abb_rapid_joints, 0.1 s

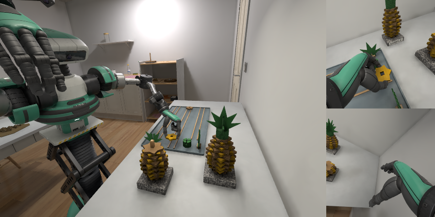R joints 119 48 -69 83 -101 99 -147, 547 -248 429, 0 0 -100, 100 0 0, 96, tips 15 -12 123, 21 106 124, 4 106 125, -13 107 122, -28 104 102. L joints 68 72 -73 118 49 -49 80, 525 217 64, 11 -40 -91, -97 -26 -1, 27, tips 15 -17 124, 15 -74 125, 6 -44 69, -10 -40 61, -21 -39 55. Torso joints 252. Base. Camera 887 -351 468, -54 76 -35, 83 56 -7
T_ROB_R: MoveAbsJ [119.4,47.6,-69.4,83.5,-100.8,98.6,-146.6], vmax, fine, tool0;
T_ROB_R: g_MoveTo 96.0;
T_ROB_R: Set_thumb [15.0,-12.0,123.1];
T_ROB_R: Set_index [21.1,105.6,124.2];
T_ROB_R: Set_middle [4.0,106.3,125.3];
T_ROB_R: Set_ring [-12.5,106.7,121.6];
T_ROB_R: Set_little [-28.1,104.4,102.2];
T_ROB_L: MoveAbsJ [67.9,72.4,-73.4,118.1,48.9,-48.7,80.1], vmax, fine, tool0;
T_ROB_L: g_MoveTo 26.6;
T_ROB_L: Set_thumb [14.8,-17.4,124.1];
T_ROB_L: Set_index [14.9,-74.1,125.5];
T_ROB_L: Set_middle [6.3,-43.7,68.6];
T_ROB_L: Set_ring [-10.1,-39.8,61.1];
T_ROB_L: Set_little [-21.0,-39.4,55.2];
Set_torso [252.4];
Set_base [0.0,0.0,0.0];

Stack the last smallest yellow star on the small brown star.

T_ROB_R: MoveAbsJ [119.4,47.5,-69.4,83.4,-100.9,98.6,-146.7], vmax, fine, tool0;
T_ROB_R: Set_thumb [14.9,-12.0,123.1];
T_ROB_L: MoveAbsJ [72.1,66.0,-70.6,118.3,50.9,-58.1,81.4], vmax, fine, tool0;
T_ROB_L: g_MoveTo 12.0;
T_ROB_L: Set_thumb [15.5,-28.8,122.3];
T_ROB_L: Set_index [16.2,-62.2,123.5];
T_ROB_L: Set_middle [6.3,-43.7,66.1];
T_ROB_L: Set_ring [-10.1,-40.4,58.4];
T_ROB_L: Set_little [-21.0,-39.9,53.4];
Set_base [0.0,0.1,0.0];
